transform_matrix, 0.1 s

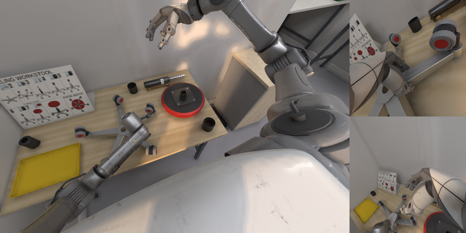R 588 -170 1168, -12 73 -68, 99 17 1, 55, tips 13 15 134, 25 87 135, 6 87 135, -11 44 71. L 575 37 704, 0 0 -100, -96 -27 0, 30, tips 15 -29 134, 26 -74 135, 5 -75 135, -11 -45 61. Base. Head -25 57. Camera 119 -31 1412, 49 -23 -84, -42 -91 0
right matrix: -0.117 0.986 -0.117 0.588 0.668 0.165 0.725 -0.170 0.735 0.007 -0.678 1.168; gripper: 0.055; thumb: 0.013 0.015 0.134; index: 0.025 0.087 0.135; middle: 0.006 0.087 0.135; ring: -0.011 0.044 0.071
left matrix: 0.272 -0.962 -0.002 0.575 -0.962 -0.272 0.003 0.037 -0.004 0.001 -1.000 0.704; gripper: 0.030; thumb: 0.015 -0.029 0.134; index: 0.026 -0.074 0.135; middle: 0.005 -0.075 0.135; ring: -0.011 -0.045 0.061
base: 0.000 0.000 0.000
head: -0.431 0.998

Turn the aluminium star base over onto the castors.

right gripper: 0.056; thumb: 0.012 0.015 0.134; ring: -0.010 0.043 0.072
left matrix: 0.271 -0.962 0.027 0.577 -0.957 -0.272 -0.096 0.036 0.100 0.000 -0.995 0.732; gripper: 0.015; thumb: 0.021 -0.080 0.106; index: 0.022 -0.044 0.123; middle: 0.005 -0.048 0.122; ring: -0.011 -0.047 0.060
